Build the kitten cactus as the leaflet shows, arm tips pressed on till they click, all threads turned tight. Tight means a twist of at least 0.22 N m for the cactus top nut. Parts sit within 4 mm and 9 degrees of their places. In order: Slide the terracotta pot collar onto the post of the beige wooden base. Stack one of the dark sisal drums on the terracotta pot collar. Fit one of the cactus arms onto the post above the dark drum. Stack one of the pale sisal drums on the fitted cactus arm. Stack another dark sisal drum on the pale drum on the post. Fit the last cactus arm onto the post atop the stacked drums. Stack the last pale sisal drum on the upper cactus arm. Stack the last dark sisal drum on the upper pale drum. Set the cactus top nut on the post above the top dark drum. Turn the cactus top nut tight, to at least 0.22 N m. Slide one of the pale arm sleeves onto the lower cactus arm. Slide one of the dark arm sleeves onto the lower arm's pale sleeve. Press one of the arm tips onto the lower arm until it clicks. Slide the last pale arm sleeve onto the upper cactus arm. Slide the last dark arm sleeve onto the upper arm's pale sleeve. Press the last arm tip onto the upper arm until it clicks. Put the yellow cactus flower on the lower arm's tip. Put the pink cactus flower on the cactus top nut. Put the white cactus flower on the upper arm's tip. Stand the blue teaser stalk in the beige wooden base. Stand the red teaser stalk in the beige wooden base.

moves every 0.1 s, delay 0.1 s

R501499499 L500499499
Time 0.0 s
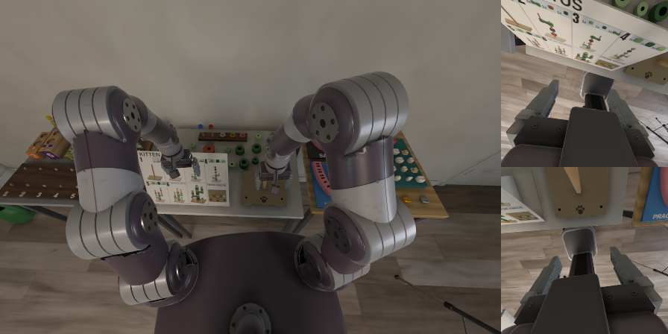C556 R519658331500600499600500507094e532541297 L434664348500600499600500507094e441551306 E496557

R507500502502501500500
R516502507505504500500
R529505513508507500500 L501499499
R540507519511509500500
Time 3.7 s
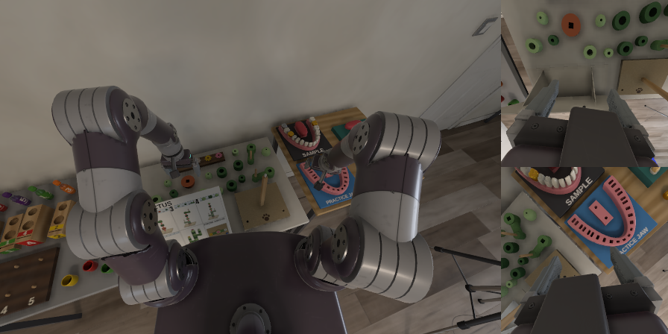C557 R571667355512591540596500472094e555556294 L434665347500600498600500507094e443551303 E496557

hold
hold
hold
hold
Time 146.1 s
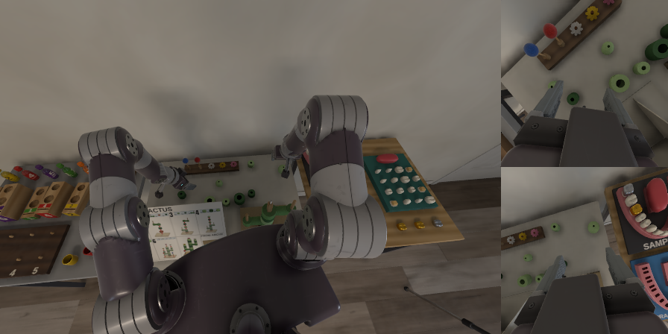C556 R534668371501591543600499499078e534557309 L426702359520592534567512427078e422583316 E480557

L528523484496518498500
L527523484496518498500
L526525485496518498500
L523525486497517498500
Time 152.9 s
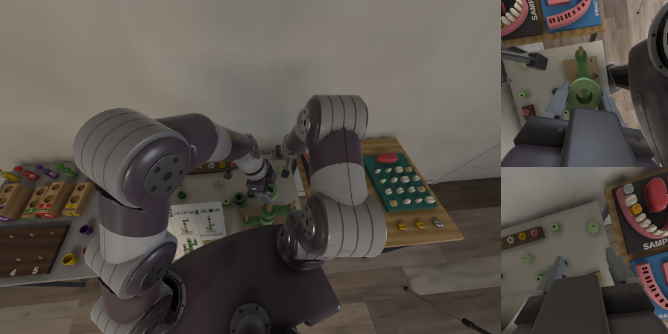C556 R534668371501591542600499499078e533557309 L516645317536593490474500404056e468543281 E480557

L502499498
hold
hold
hold
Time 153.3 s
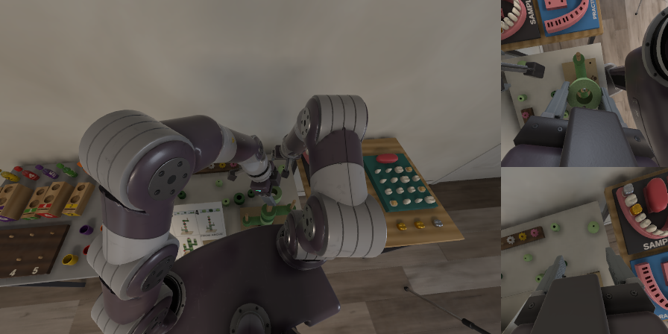C556 R534668371501591542600499499078e533557309 L518645316536593490473500404056e469543281 E480557

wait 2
L499506498
L498512497501500499500
L498515497
L498515497
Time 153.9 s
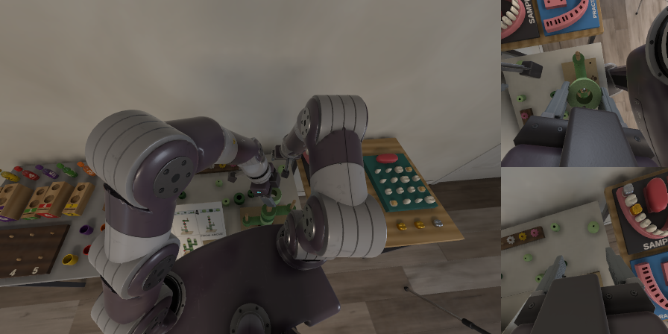C556 R534668371501591542600499499078e533557309 L518648315536593490473501404056e470544282 E480557

L498515498501500500500
L499515499
L499516498
L499519498
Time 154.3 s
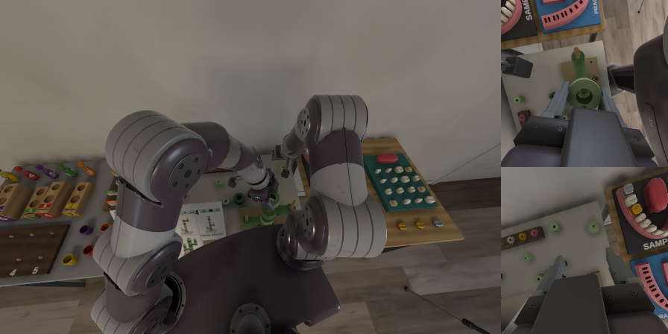C556 R534668371501591542600499499078e533557309 L518655315537593491473502404056e472547285 E480557

L499526499
L499533499
L500529500
L499520500
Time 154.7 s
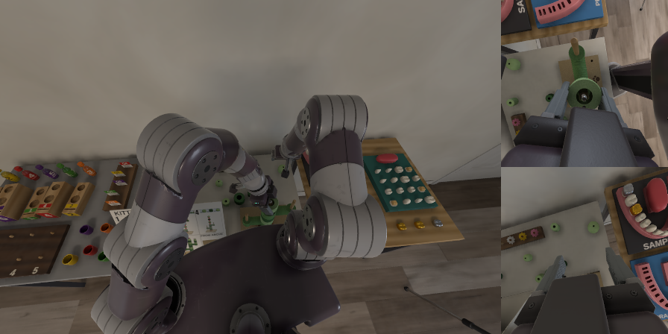C556 R534668371501590543600499499078e533557309 L518667315537593491473501404056e476553291 E480557

L499513499
L499509498
L499504499
L499501499
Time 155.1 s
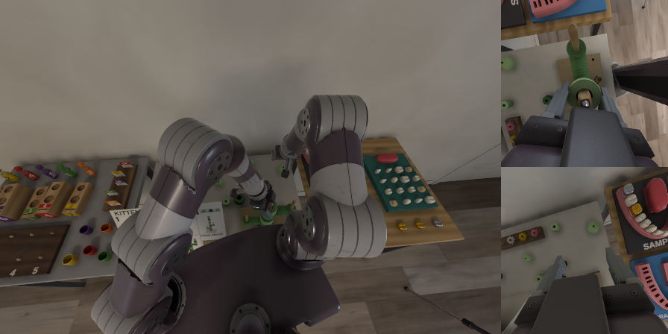C556 R534668371501591542600499499078e533557309 L518674315537593491473502404056e478558294 E480557

hold
hold
L499499499
hold
hold
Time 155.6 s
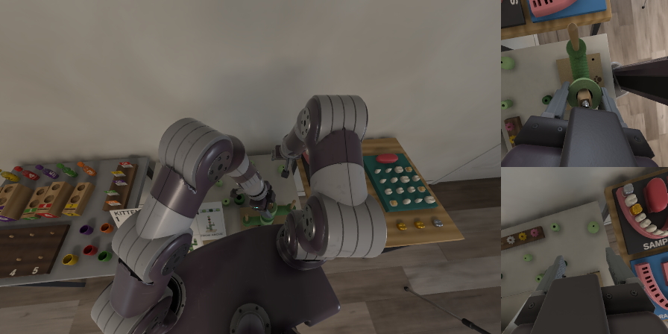C556 R534668371501591543600499499078e533557309 L517674315537593491473501404056e478558294 E480557

hold
L500499499500500500522
hold
hold
hold
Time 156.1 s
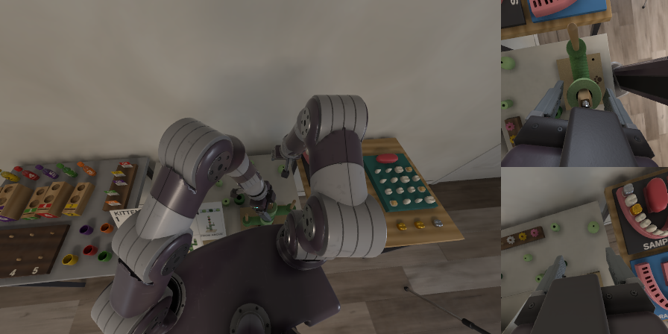C556 R534668371501591542600499499078e533557309 L518674315537593491473501404078e478558294 E480557

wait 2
R496503497499496500500 L494489500
R491508496497491500500 L488478501500499500500
R487513495496486500500 L480471502500495500500
R484515494496483500500 L473470501500491500500
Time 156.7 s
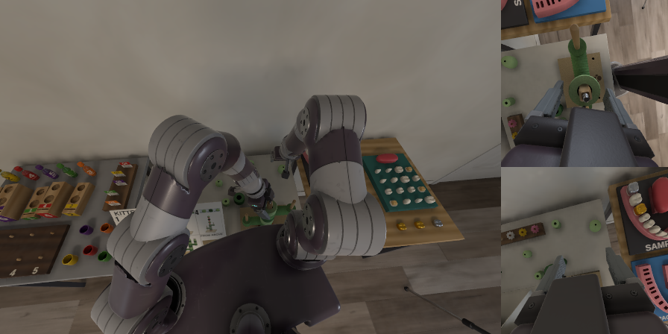C556 R532670370498591540600500506078e533557311 L515669315537593492474502403078e475554292 E480557

R483516493496481501500 L469476501500486500500
R483517493496481502493 L468486500499483500500
R484517493496481502500 L467492500499481500500
R484517493496482502500 L467495500500481500500
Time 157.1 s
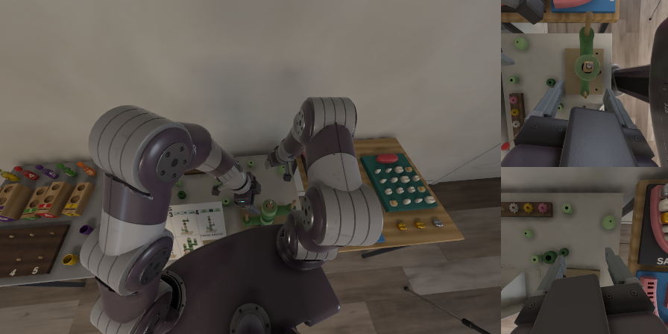C556 R525677368487594532595502533071e533563315 L503659317538592499493502400078e465545287 E480557

R483517493497482502500 L467496500500481500500
R483517493498481502500 L467497500500481500500
R484516493498481503500 L468496499500481500500
R484516493498481504500 L468496499500481500500
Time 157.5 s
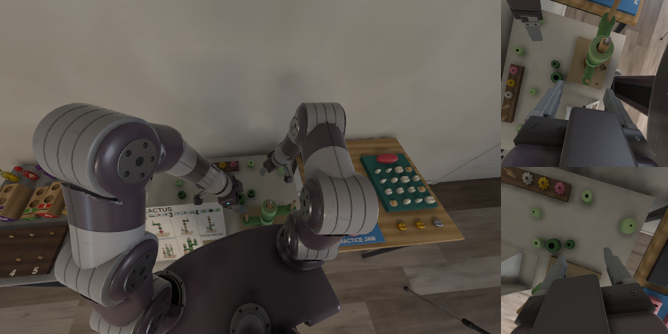C556 R518685365476595522582507557071e533569320 L490657317538592510521501402078e457541283 E480557

R484516493499482504500 L468497499500481500500
R483516493499482504500e499518512 L468497500500481500500
R483516493499481505500e499518513 L469496500500481500500
R484516493500482506500e499520511 L469496500499481500500
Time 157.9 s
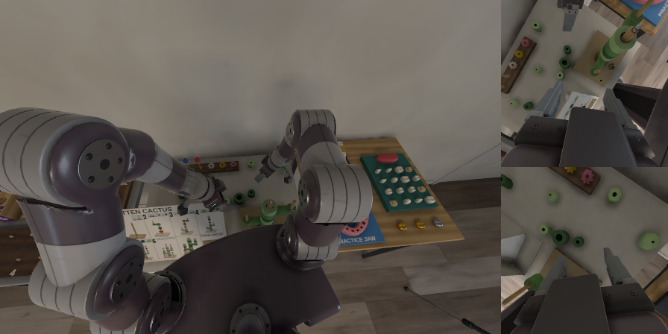C556 R511693363466593511562513578071e532577325 L476655318534592520548501412078e450539278 E480557

R485516493501482506500 L469496499500481500500
R485516493501482506500 L469496499500481500500
R484516493502482506500 L469496500500481500500
R484516493502482506500 L469496500500481500500
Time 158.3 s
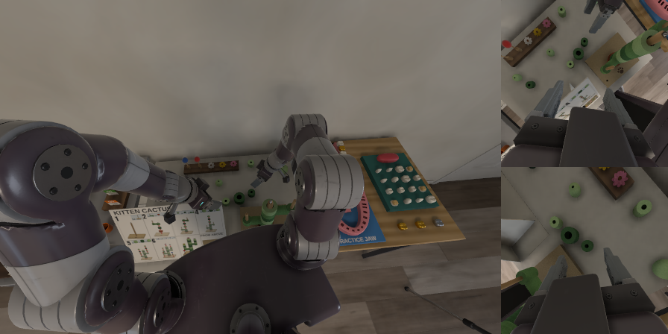C556 R505699360456590500536517592071e532585329 L463653318528592529571500429078e445536273 E480557

R485515493502483507500 L469496499500481501500
R485515493503483507500 L469496499500480501500
R485515493503483507500 L469496499500481500500
R485515492503483508500 L468496499500481500500
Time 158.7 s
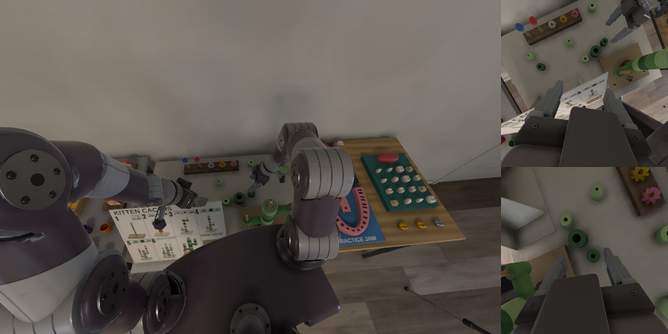C556 R498707357449585490509517598071e530595333 L450651318519592536588501452078e442535268 E480557

R486515493504483508500 L468496499500481500500
R486514494505484508500 L468495499500481500500
R486514493505484508500 L468495499501481501500
R486514493504484508500 L468495499501481501500
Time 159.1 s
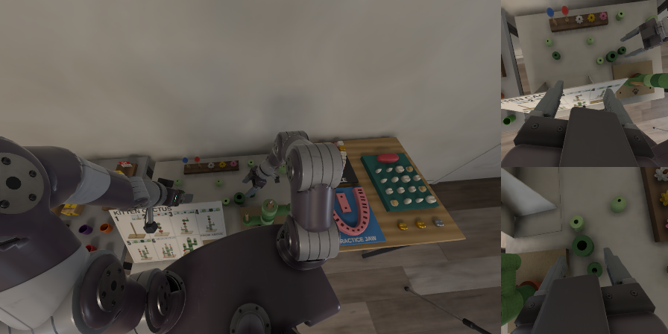C556 R491714355443579480481511598071e528606335 L436650318509591540598500479078e439534266 E480557

R487514492504485508500 L467495498500480500500
R488513493504488507500 L466495498500480500500
R489512495503492505500 L465495499500481501500
R490510495 L465494499500481501500
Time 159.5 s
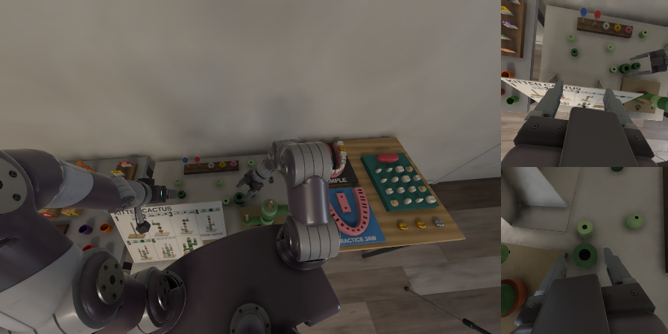C556 R486720352439574471459502591071e526616337 L422648318497591541600500508078e436534264 E480557

R494506497 L464494498501481500500
L463494498501481500500
L463494498500481501500
R501499499 L465494498500481501500
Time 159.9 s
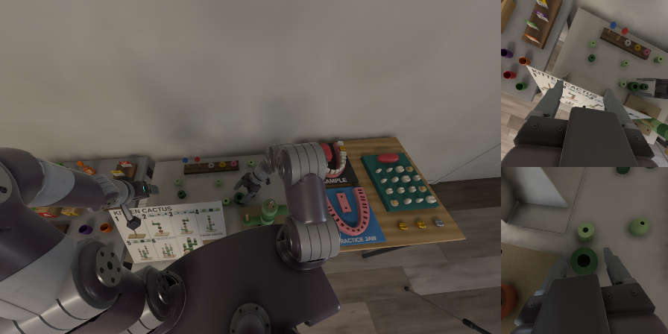C556 R483723351439573470456500590071e525619337 L407646318486591539594499535078e433534265 E480557

L473494498500486500500e491498505
L481495499500491500500
L485496500500493501500
L487498499500493501500
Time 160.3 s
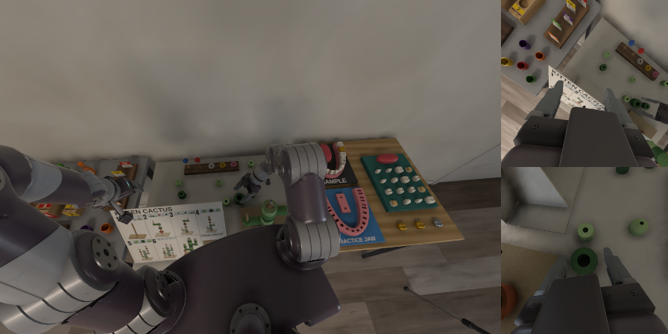C556 R483724351439573470456500590071e525621337 L395646317478591535584499554078e429535266 E480557

L487496498501493501500
L486496498500494500500
L483496499500495500500e495503501
L481496499500496500500e495504498
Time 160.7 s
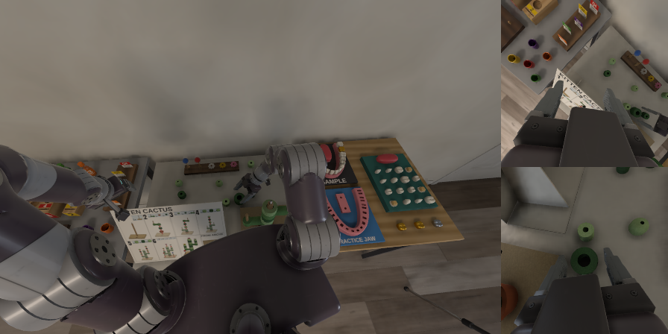C556 R483725351439573470457500590071e525621337 L389646317474591533578500562078e427535268 E480557

L487496499
L492494499
hold
hold
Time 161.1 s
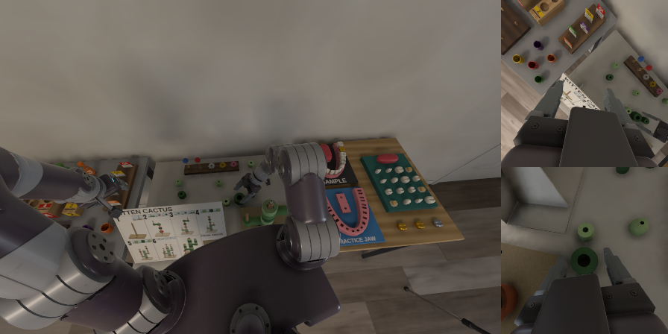C556 R483724351439573470457500590071e525620337 L384645317473591532576500565078e426535267 E480557

hold
hold
hold
L501499499
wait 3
R500500498
R499501496
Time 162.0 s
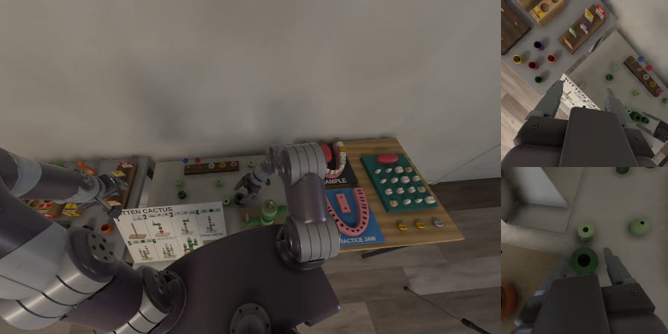C556 R483724351439573470457500590071e525621337 L384645317472591532576500565078e426535267 E480557

R499502495
R499502496
R500504497
R500505499
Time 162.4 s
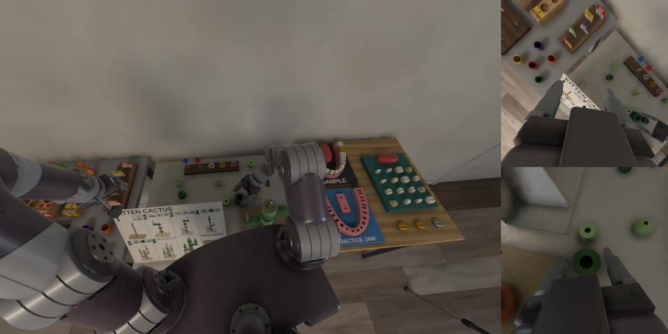C556 R483726349439573470457500590071e524621336 L384645317472591532576500565078e426535267 E480557

R500505500
R501505499
R501505499
R500505499
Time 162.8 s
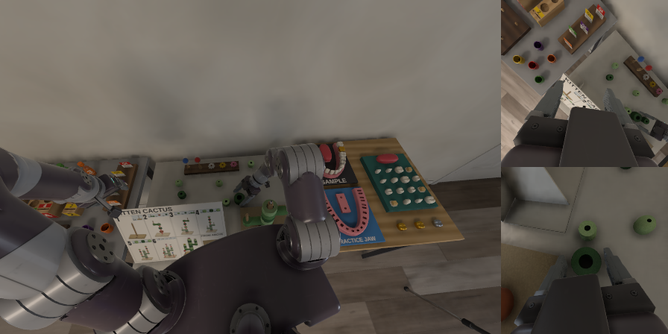C556 R483728349439573470456500590071e524624336 L384645317472591532576500565078e426535267 E480557

R500505499
R501505499
R501504500
R500504500
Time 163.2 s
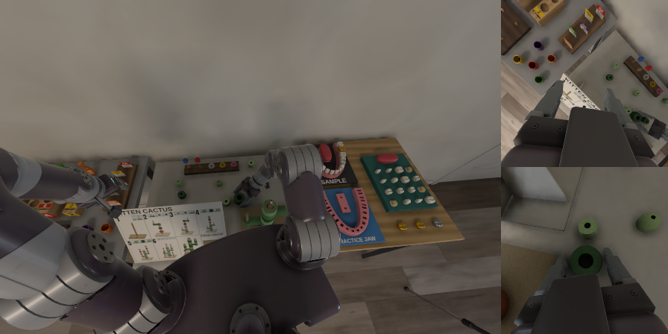C556 R483731349439573470456500590071e524626336 L384645317472591532576500565078e426535267 E480557

R500505499
R500505499
hold
hold
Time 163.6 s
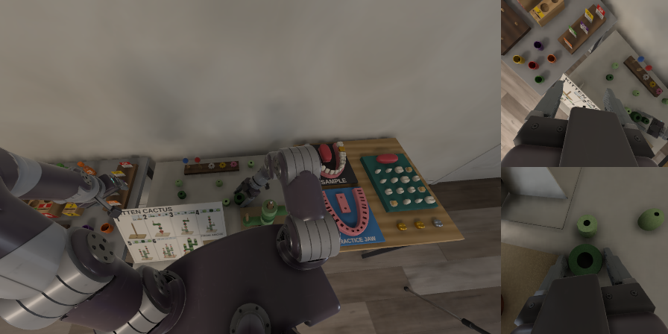C556 R483733349439573470456500590071e524628336 L384645317472591532576500565078e426535267 E480557

R501499499500500500460
R501499499500500500460
R500499499500500500460
R500499500500500500490
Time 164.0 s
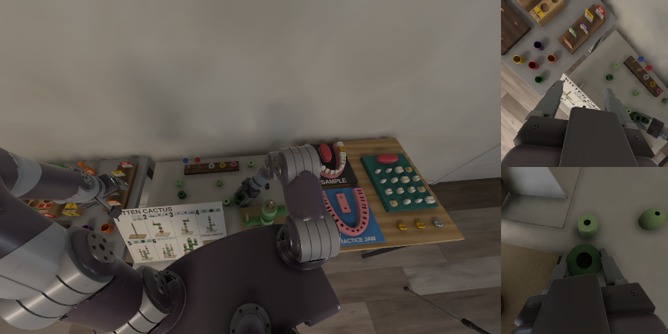C556 R483733349439573470457500590056e524629336 L384645317472591532576500565078e426535267 E480557

R500499500500500500490
R500499499500500500490
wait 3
R501499500
hold
hold
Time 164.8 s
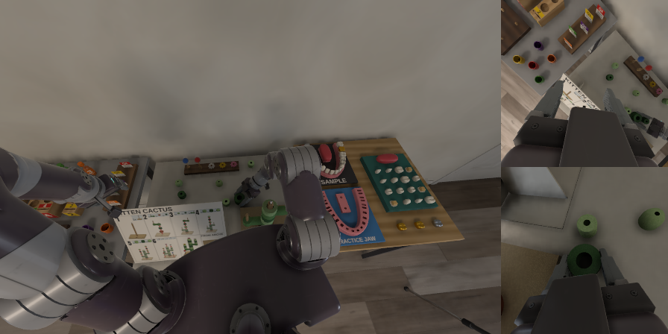C556 R483733349439573470457500590056e524629336 L384645317472591532576500565078e426535267 E480557

hold
R500486499
R500474500
R500472502499506497500
R500475504498512495500
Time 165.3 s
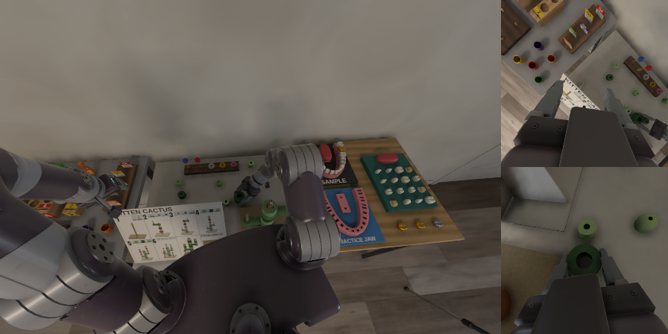C556 R483728349439573471457500590056e524623336 L384645317472591532576500565078e426535267 E480557

R501478506496516494500
R501480506496517493500
R501482507497517493500
R501483508497517493500
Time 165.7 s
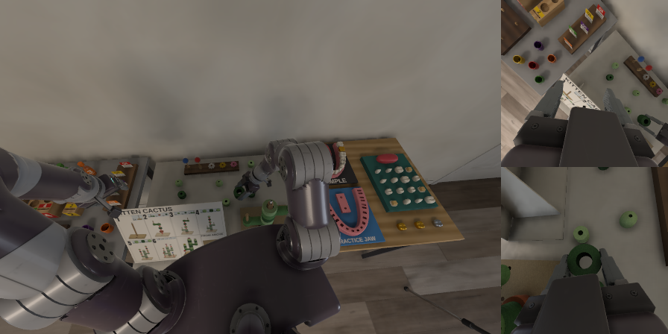C556 R483718352441578481478507597056e524611334 L384645317472591532576500565078e426535267 E480557

R501483509497518493500
R501484509498517493500
R501484509499517493500
R502483509499518494500
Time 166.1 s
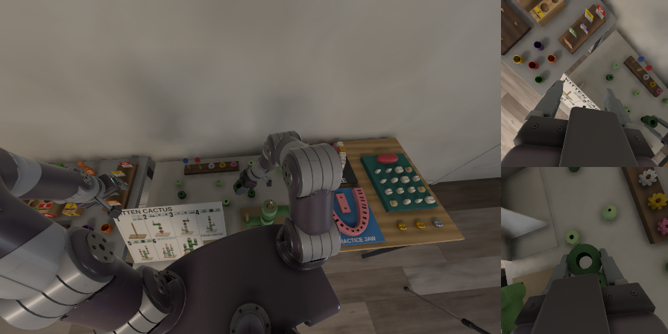C556 R483711356446584493506512599056e522600331 L384645317472591532576500565078e426535267 E480557

R502482509499518494500
R502482508499518494500
R502482507499518495500
R503481506500518496500
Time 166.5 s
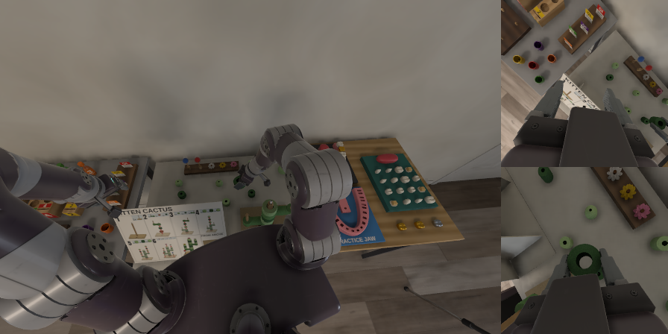C556 R484704360454589506534511593056e520591327 L384645317472591532576500565078e426535267 E480557

R503481506500518496500
R504481505500518496500
R504481503500518496500
R505481502501519496500
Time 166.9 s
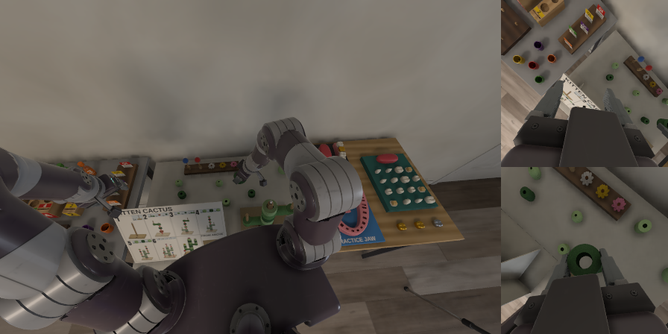C556 R485696363463591517559508581056e518582323 L384645317473591532576500565078e426535267 E480557

R506480501501519497500
R506480500500519497500
R506481498500519497500
R506482497501518498500
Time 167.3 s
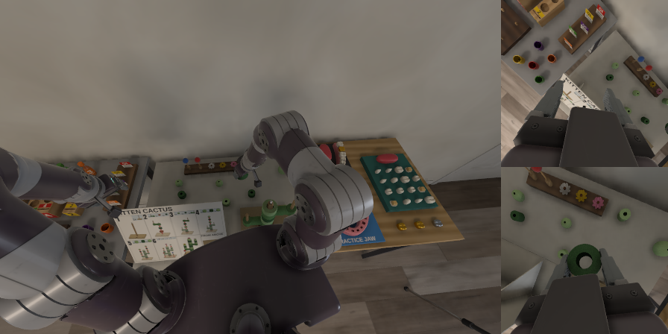C556 R488688364475593527580504560056e516573318 L384645317473591532576500565078e426535267 E480557

R507481495501519499500
R508481494501519498500
R509482492501519498500
R508483491501519499500
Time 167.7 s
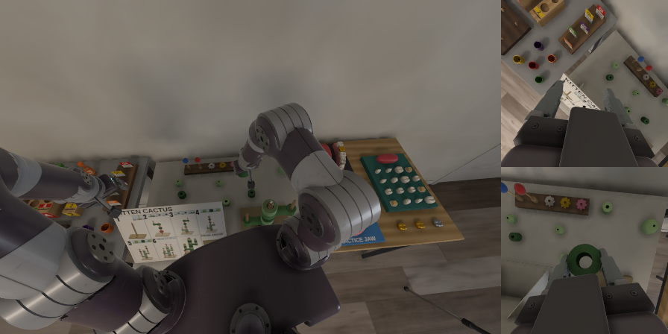C556 R491680363486593534594501535056e514565313 L384645317473591532576500565078e426535267 E480557

R509484490501519499500
R509484489502519499500
R509484488502518499500e500490485
R510485487501518499500e500491486
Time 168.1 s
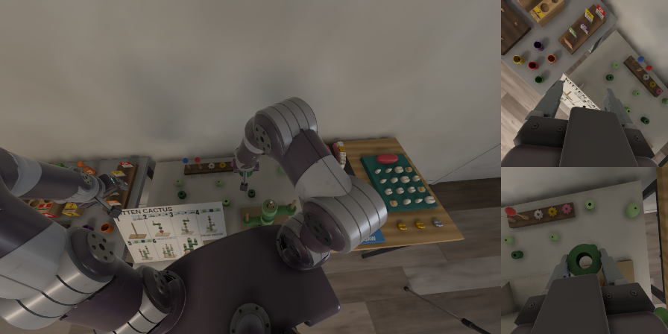C556 R494672359498592539600499507056e514559307 L384645317473591532576500565078e426535267 E480557

R510486486501519498500e498489491
R510487485501519498500e496488493 Le498499502
R510487484501519498500e496489494 Le499501501
R511488483500519497500e495489496 Le500502500
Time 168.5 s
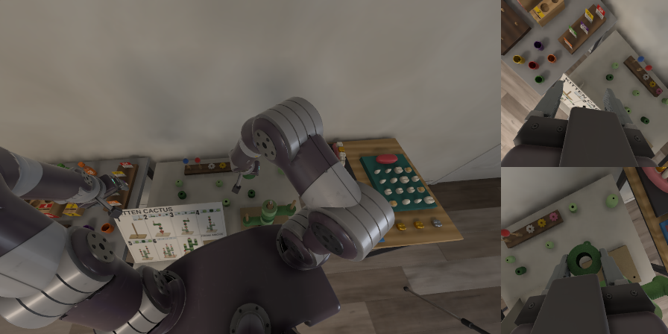C556 R498667353512591539598497479056e513555302 L384645317473591532576500565078e425536268 E480557

R510488483500519497500e495491495
R510488483501519497500e497493494
R510488483502518497500e497493494 Le499500501
R510488484502518497500e496492496 Le501502498
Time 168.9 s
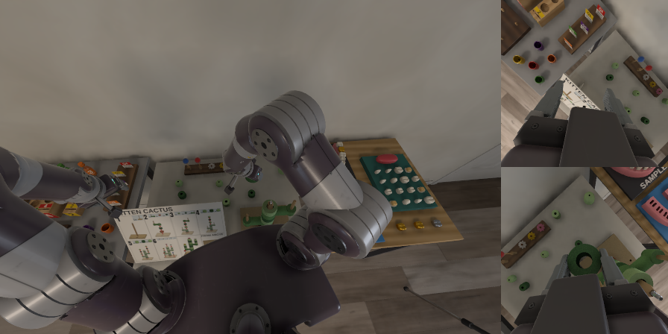C556 R503662346526590535587494451056e512550299 L384645317473591532576500565078e425536268 E480557

R510489484503518497500e497494496
R510489484503518497500
R510489484503518497500
R510489483503518497500
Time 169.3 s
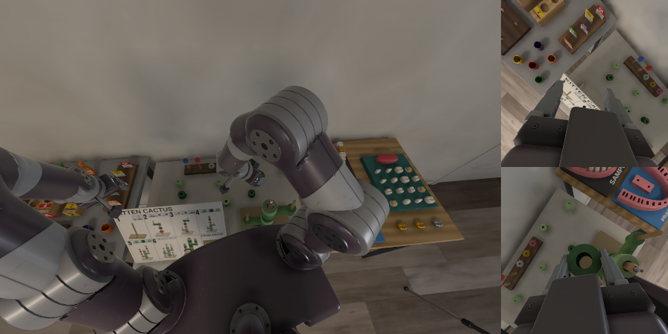C556 R507656339539587530571493430056e512547297 L384645317473591532576500565078e426536268 E480557

R509489483504518498500e497494498
R509490484504518497500 Le500501499
R509491484503517496500
R509491485503516497500
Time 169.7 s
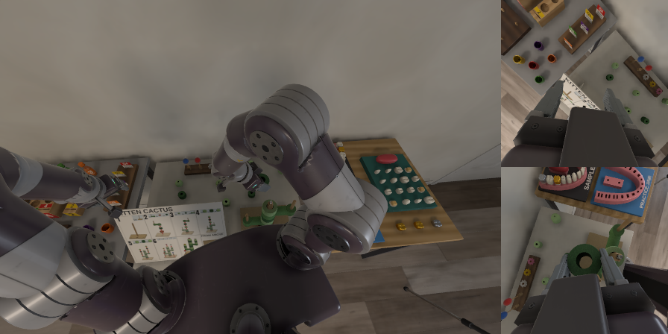C556 R511652332550584523549495413056e511545295 L384645317473591532576500565078e425536268 E480557

R506493491502510498500
hold
R501500499
R501500500500500500500
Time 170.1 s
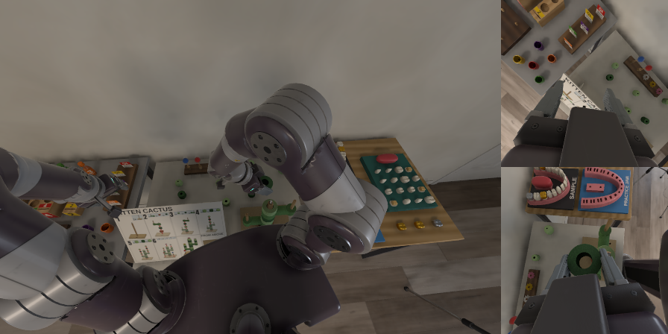C556 R513649328556581517535496406056e511544294 L384645317472591532576500565078e426535268 E480557

hold
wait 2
R501500500
hold
hold
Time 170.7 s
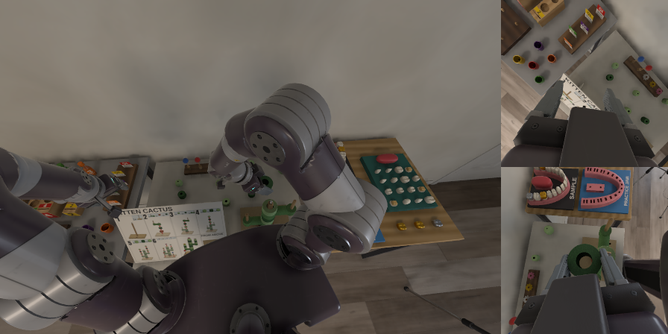C556 R513649328556581517535496406056e511545294 L384645317473591532576500565078e426535268 E480557

hold
R505495492501507498500
R509492485503514496500
R509492482503516495500
R509493482502516494500
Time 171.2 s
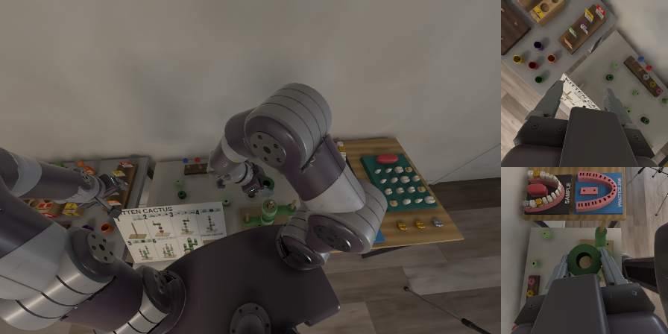C556 R515647325559579513525498403056e511544294 L384645317473591532576500565078e426535267 E480557

R509495484502515494500
R508499485502513495500
R507504488501509497500
R505508491
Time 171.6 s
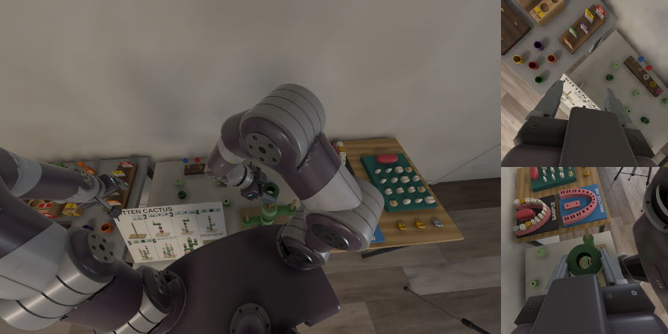C556 R518646318567574502503500400056e509545295 L384645317473591532576500565078e426535267 E480557

R503506495
hold
hold
hold
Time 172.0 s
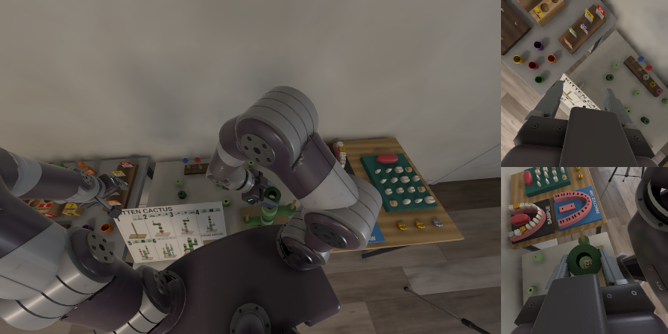C556 R519648316568573500499500400056e508546296 L384645317473591532576500565078e426535268 E480557

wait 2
R502505500499500500500
R502511500498500499500
R501513500
R501513500
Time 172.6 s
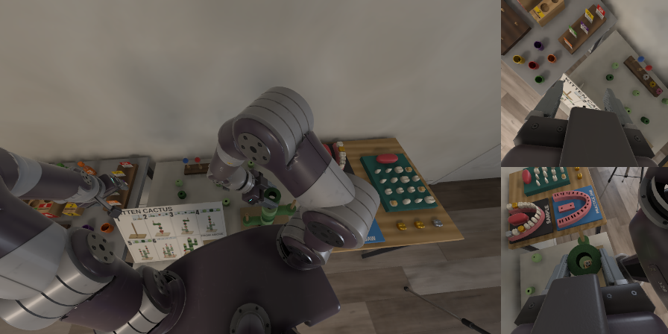C556 R520650316569573499499499400056e506548297 L384645317473591532576500565078e426535268 E480557

R501514499
R501514499
R501517499
R501519500
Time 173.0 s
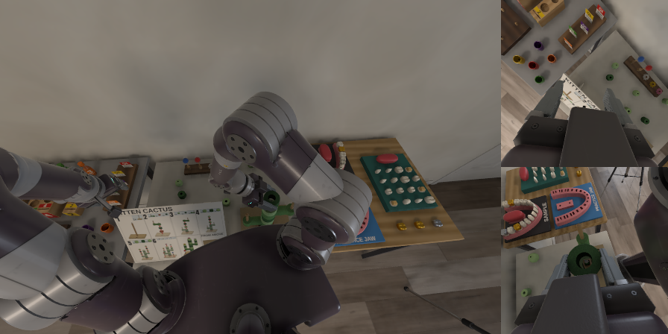C556 R520657316569572498499498400056e502552300 L384645317473591532576500565078e426535267 E480557

R502518500
R501512500
R501506500
hold
